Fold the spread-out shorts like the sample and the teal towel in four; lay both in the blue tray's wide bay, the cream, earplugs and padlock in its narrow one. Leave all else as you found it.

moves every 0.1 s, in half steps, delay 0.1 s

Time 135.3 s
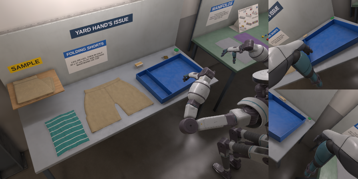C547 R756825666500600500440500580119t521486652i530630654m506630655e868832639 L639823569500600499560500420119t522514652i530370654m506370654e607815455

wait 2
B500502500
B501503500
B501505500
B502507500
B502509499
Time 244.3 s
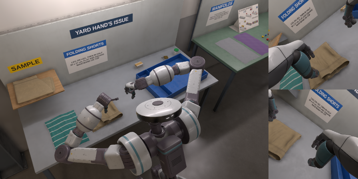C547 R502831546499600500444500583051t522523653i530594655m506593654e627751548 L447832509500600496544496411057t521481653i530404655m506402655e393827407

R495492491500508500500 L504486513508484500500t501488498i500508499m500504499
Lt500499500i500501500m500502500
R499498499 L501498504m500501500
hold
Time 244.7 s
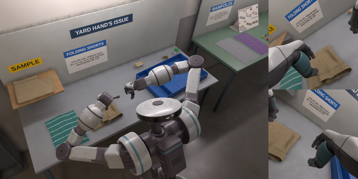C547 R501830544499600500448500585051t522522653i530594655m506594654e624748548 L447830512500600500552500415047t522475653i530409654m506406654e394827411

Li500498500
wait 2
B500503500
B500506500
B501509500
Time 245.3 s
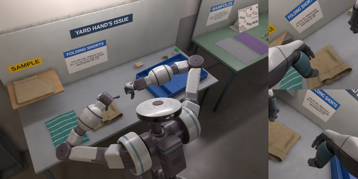C547 R501830544499600500448500585051t522522653i530594655m506594654e624748548 L447830512500600500552500415052t521478654i530406655m506406654e394827411

B501512500
B501515500
B501519500
B502521500
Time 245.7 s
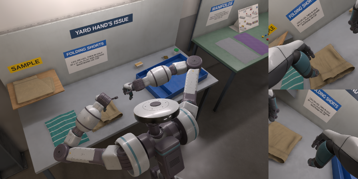C547 R497830542499600500448500585051t522522653i530594655m506594654e620748546 L443830510500600500552500415052t521478654i530406655m506406654e390827409

B502524500
B502527500
B502529500
B503531500
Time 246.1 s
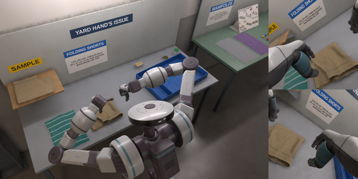C547 R488830538499600500448500585051t522522653i530594655m506594654e612748542 L435830505500600500552500415052t521478654i530406655m506406654e382827404

B503533500
B503536500
B503538500
B503539500
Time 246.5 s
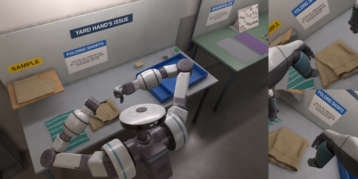C547 R477830532499600500448500585051t522522653i530594655m506594654e600748536 L423830500500600500552500415052t521478654i530406655m506406654e370827399

B503540500
B503541500
B503542500
B503543500
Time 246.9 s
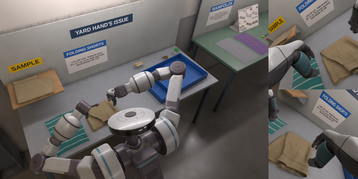C547 R462830525499600500448500585051t522522653i530594655m506594654e586748529 L409830492500600500552500415052t521478654i530406655m506406654e356827391

B503543500
B504543500
B504543500
B504543500
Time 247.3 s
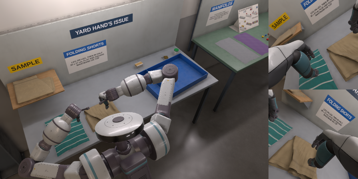C547 R447830517500600500448500585051t522522653i530594655m506594654e570748521 L393830484500600500552500415052t521478654i530406655m506406654e340827383

B503543499
B503542500
B503541500
B503539500
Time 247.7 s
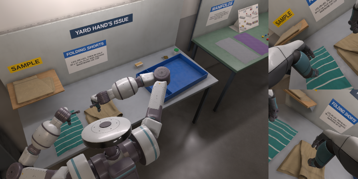C547 R432830509500600500448500585051t522522653i530594655m506594654e555748513 L378830477500600500552500415052t521478654i530406655m506406654e325827376

B503538500
B503536500
B503534500
B502532500
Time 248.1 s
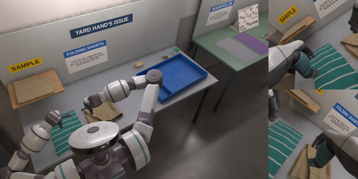C547 R418830502500600500448500585051t522522653i530594655m506594654e541748506 L364830470500600500552500415052t521478654i530406655m506406654e311827369

B502530500
B502528500
B502525500
B502522500
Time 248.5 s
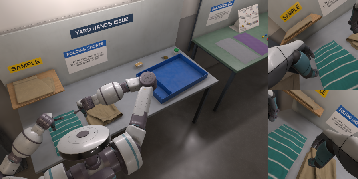C547 R407830496500600500448500585051t522522653i530594655m506594654e531748501 L354830464500600500552500415052t521478654i530406655m506406654e300827363

B502519500
B501517500
B501514500
B501510500
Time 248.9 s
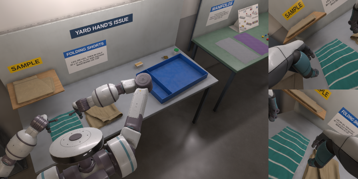C547 R400830493500600500448500585051t522522653i530594655m506594654e523748497 L346830461500600500552500415052t521478654i530406655m506406654e293827360

B501507500
hold
hold
hold
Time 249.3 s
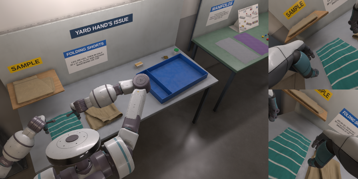C547 R397830491500600500448500585051t522522653i530594655m506594654e520748496 L343830459500600500552500415052t521478654i530406655m506406654e290827358

R497510503 L503510506
R493522504 L502522511
R490534507499500501500 L502534514501500499500
R490538509 L502538517
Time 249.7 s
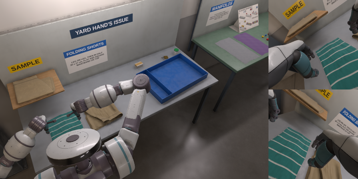C547 R397832492500600500448500585051t522522653i530594655m506594654e520749496 L344832460500600500552500415052t521478654i530406655m506406654e291828359

R491542508 L503542519501500499500
R490544509500500503500i500499500 L503544519500502497500t500499500i500501500m500501500
R488548508498502504500m500499500e487524509 L505548517502502496500
R488552508e484522509 L504552516
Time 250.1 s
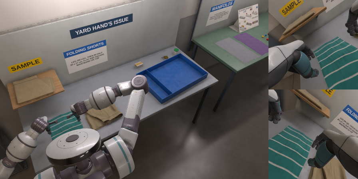C547 R394840494499600499448500585051t522522653i530594655m506594654e517754498 L344840464501600501552500414052t521478654i530406655m506406654e293833358

R490552507 L504554516503500497500
R491554505499500501500m500501500 L502554514
R493554504498500504500t500501500m500500501 L502554511e506520483
R496554504 L501552510501500499500e505516482
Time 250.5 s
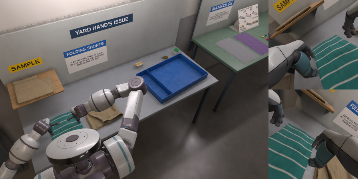C547 R392850495497600498449500586051t522522653i530593655m506593654e514759500 L345850467503600502551500414050t521477654i530406655m506407654e295838355

R497552503m500499500 L501550507
R496548501 L500548506
R496544501 L501548504
R496542501 L500544503
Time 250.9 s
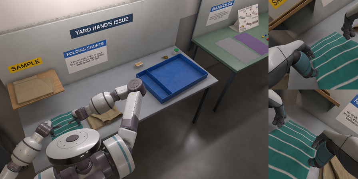C547 R391861496496600498449500586050t522523653i530593655m506593655e512765501 L346860468504600502551500414050t521477654i530406655m506407654e296841353

R497536500e487516504 L501536501
R499530499 L500530500
R500516500 L499516501
hold
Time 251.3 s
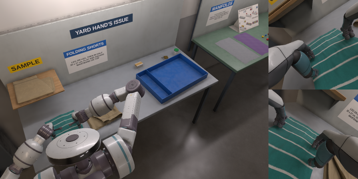C547 R390868496496600498449500586050t522523653i530593655m506593654e509769502 L345868469504600502551500414050t521477654i530406655m506407654e298843350

L500500500
hold
hold
R500502500 L500502500
R500504500 L500504500
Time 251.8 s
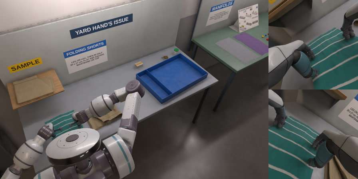C547 R391869496496600498449500586050t522523653i530593655m506593654e509770502 L345869469504600502551500414050t521477654i530406655m506407654e298844350

R500506500 L501508501
R500506500 L501508501
R500506500 L500508500
R500506500 L500506500
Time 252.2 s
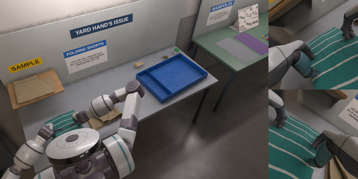C547 R391870496496600498449500586050t522523653i530593655m506593654e509770502 L346870469504600502551500414050t521477654i530406655m506407654e299845349

R499506499 L500506500
R499506499 L500506500
R500508500 L500508500
L500506500
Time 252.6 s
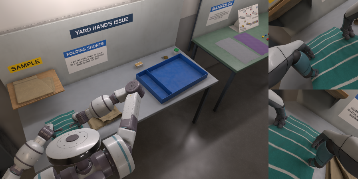C547 R391871496496600498449499586049t522523653i530593655m506593654e509771502 L346871469504600502551500414050t521477654i530406655m506407654e299845349

R500506500t500499501 Lt500499500
Rt500508499i499494499m500498500 Lt500491499i500506499m500502500
Rt501517497i499488498m500495499 Lt501483497i500511498m500505499
R500508500t502524495i499484497m500492498 Lt502477495i500515497m500508498
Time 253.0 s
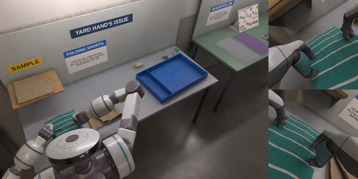C547 R391871496496600498449500586045t522526653i530590654m506592654e509771502 L346871469504600502551500414044t521473653i530410654m506408654e299845349

Rt502524494i500484496m500490498 L500506500t502477494i500515497m500509498
R500504500t501513497i500491498 Lt501488497i500508499m500507500
R500504500t499500501i500498501m500496501 L500504500t500500501i500501501m500503501
R500504500t499493503i500503502 L500504500t499507503i500497502m500501502
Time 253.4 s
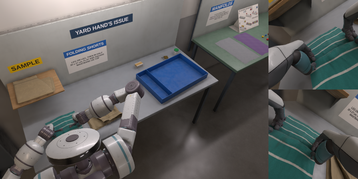C547 R390871496496600498449499586007t524550648i529573651m506581652e509771503 L346872469504600502551500414008t523450648i530425651m506418652e299845349

R500506500t499491503i500504502 Lt499508503
Rt499493503m500500502 L500506500t499506502i500498501
Rt499495502 Lt499504502m500500502
R501508499497500500500t499495502i500503501 Lt499504502i500498501
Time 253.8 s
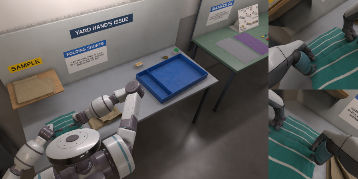C547 R390871496496600498449499586016t522542651i529577653m506580653e509772503 L346872469504600503551500414018t522459651i530422653m506419653e299845349

R501508499t499495501m500501501
Rt499492501i500505501m500504501 Lt500506501i500496501m500497501
R500508500t499489501i500507501m500506501 Lt500510501i500494501m500494501
Rt500489502i500508501m500507502 L500508500t500510501i500493500m500494501
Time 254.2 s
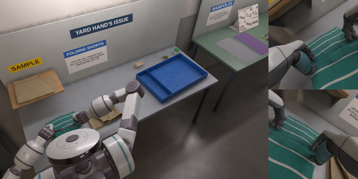C547 R390871496496600498449500586021t522539652i529580654m506580653e509771503 L346871469504600503551500414021t522461653i530420654m506419653e299845349

R500506500t500490502i501507501m500507502 Lt499510500i500493500m500493501
Rt500492502i501505501m500506502 L499506501t499509500i500494500
Rm500506501 Lt499508501i500498501m500495502
Rt500495500i499500500 Lm500495502
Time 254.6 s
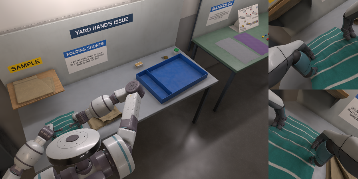C547 R390871495496600497449500586037t521530653i530588655m506586654e509771502 L346871469504600502551500414038t521471653i530412654m506414653e299845349

Rt500498500i500497499m499501501 Lt500498500i500503500m500500501
R501508501t500502500m500502501 L500508500t501492499i500504499
R501506501t501511499i500494499m500498500 Lt502483496i500510497m500504499
Rt502520496i500490498m500495499 Lt502476494i500514496m500507498
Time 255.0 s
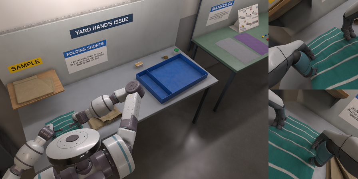C547 R390871496496600497449500586038t521529654i530585654m506588654e509771502 L346871469504600503551500414034t521469653i530415654m506414654e299845349

Rt502526493i499486497m500493498 Lt502480495
R500506500t501516496i500491498 Lt501490498i500506499m500504500
Rt500506498m500497500 Lt500496500i500503500m500503501
R500504500t499497502i500501501 L500504500t499501501i500500501
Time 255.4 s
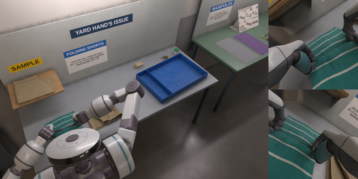C547 R391871496496600497449500586004t523552648i530573652m506581652e509771502 L346872469504600502551500414004t523449648i530428651m506421652e299845349

R500506500t499494502i500502501 L500506500t499504502i500498501m500501501
Rt499493503i500503502m500500502 Lt499506502
Rt499494502 Lt499507503i500497502m500499502
Rt499494502i500503501m500501502 Lt499506502i500497502
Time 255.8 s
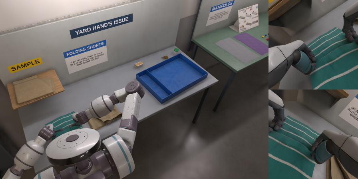C547 R390871496496600498449500586010t522546651i530575653m506579653e509772502 L346872469504600503551500414007t522453650i530426652m506424652e299845349

R500508500 L500508500t499505502
Rt500494501i500503500 Lt500506502i500497501m500497502
Rt500493501i500504501 L500508500t500508502i500496501m500496502
R500508500t500492501i500504501 Lt500508502i500495501
Rt500492502m500502502 L499508501t499509501m500495501
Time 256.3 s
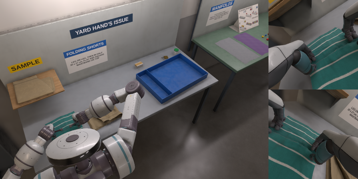C547 R390871496496600498449500586016t522542652i530578654m506579653e509772502 L346871469504600503551500414014t522457652i530423654m506423653e299845349

R500508500t500493502 L499508501t499508501i500496501m499495502
R500506500t500493502i500502501m500503502 Lt499508501i500497500m499495502
L500506500i500496500
Rt501500500i500499500m500501501 Lt500501500i499500500m500498501
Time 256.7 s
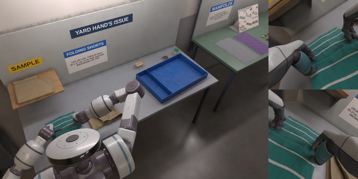C547 R390871496496600498449500586023t521536653i530581655m506579654e509771502 L346871469504600503551500414022t521464653i530421655m506421654e299845349

Rt501508499i500495499m500498500 L499508501t500493499i500506499m500501500
Rt501513497i500492498m500496499 Lt501484496i500511497m500503499
Rt501513497i500492498 Lt502477493i500515495m500506498
Rt501516495i500490497m500495499 L500506500t503473490i500517494m501508497
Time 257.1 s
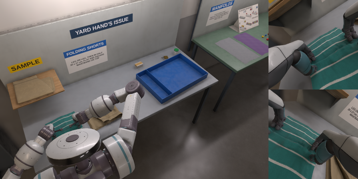C547 R390871496496600497449500586015t522542652i530577654m506577654e509771502 L346871469504600502551500414016t522459652i530424653m506422653e299845349

hold
Rt500506498 Lt501488496i500508498m500504499
Rt500500501i500499500 L500504500t501492497i499507498m500502500
R500506500t500497502i500500501m500500501 L499506501t501496499i499505499m500501501
